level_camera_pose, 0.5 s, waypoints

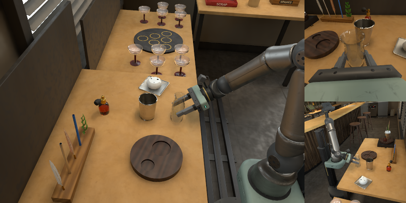R 137 730 768, -86 47 -19, -22 0 98, 53. Base. Camera 1653, 3 67 74, 100 -4 0
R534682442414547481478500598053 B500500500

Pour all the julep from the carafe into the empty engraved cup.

R534682442414547481478500598043
